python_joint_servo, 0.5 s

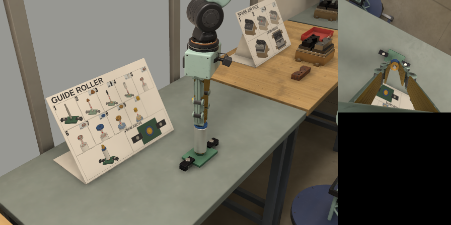R joints 32 45 105 0 30 -140, 680 -403 169, 0 0 -100, 95 31 0, 31. Torso joints 294. Camera 1548 198 816, -65 -56 -52, -64 77 -1
arm.servo_j([0.555, 0.783, 1.834, -0.002, 0.524, -2.443])
arm.gripper.move(0.031)
torso.move(0.294)

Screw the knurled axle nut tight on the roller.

arm.servo_j([0.555, 0.783, 1.834, -0.002, 0.525, -1.606])
arm.gripper.move(0.000)
